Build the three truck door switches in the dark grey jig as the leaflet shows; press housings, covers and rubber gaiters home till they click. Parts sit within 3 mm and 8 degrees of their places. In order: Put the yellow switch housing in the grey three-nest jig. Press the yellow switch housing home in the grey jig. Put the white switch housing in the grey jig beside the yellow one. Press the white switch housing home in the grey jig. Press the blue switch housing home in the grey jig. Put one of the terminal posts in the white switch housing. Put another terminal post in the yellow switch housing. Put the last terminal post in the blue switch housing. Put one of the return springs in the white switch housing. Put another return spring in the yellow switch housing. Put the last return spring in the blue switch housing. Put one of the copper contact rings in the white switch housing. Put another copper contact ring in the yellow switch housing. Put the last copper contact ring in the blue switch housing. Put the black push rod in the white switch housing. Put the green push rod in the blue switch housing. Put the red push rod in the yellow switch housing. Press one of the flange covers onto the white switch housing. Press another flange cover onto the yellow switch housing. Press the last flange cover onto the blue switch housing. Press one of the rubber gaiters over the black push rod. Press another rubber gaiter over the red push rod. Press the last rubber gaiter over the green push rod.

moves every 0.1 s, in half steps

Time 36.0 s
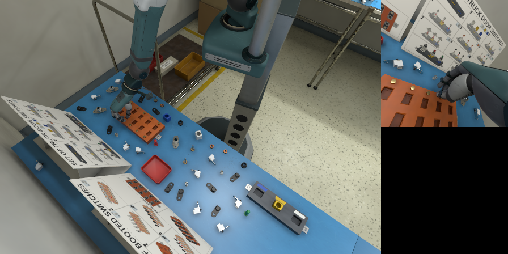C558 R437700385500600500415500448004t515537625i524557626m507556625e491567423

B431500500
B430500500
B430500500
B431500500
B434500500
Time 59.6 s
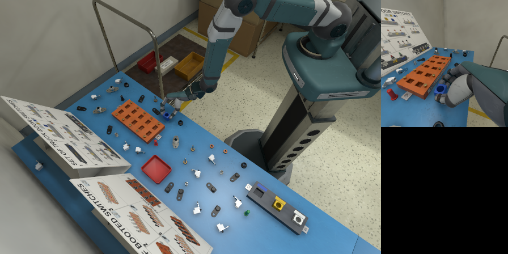C558 R478708398461573444418500558024t515527624i524566625m506566625e539586414

R502448499i497481494
R516452491500498500500
R538462477500494500500
R565474463500490500500
R590484447500486500500
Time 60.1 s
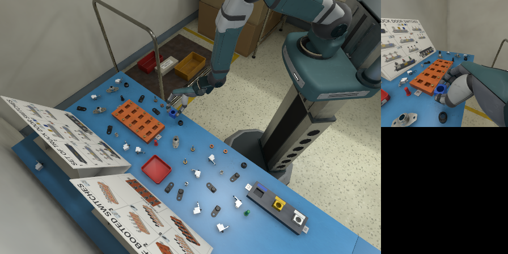C558 R488698392464573443415500553024t515527624i524566626m506566625e544575412

R603490437500484500500
R603494437500482500500
R584506449500484500500
R554522466499490498500
R527540480499494498500
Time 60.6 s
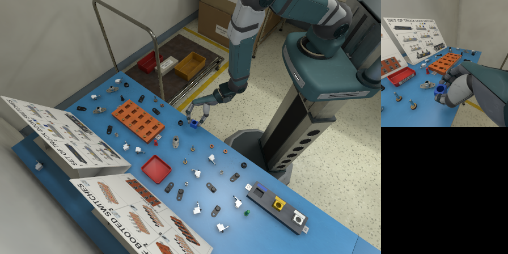C558 R510700380472573438409500542024t515527624i524566626m506566625e546575402

R510556490
R504558495
R502550499
R500532500
R501514502
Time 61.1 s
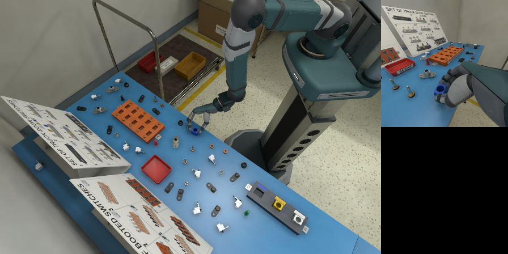C558 R510712379472573438409500541024t515527624i524566626m506566625e542588399

hold
hold
hold
Rt502518495i499490497m500492497
Rt500501500i500499500m500499500
Rt500498500i500502500m500502500
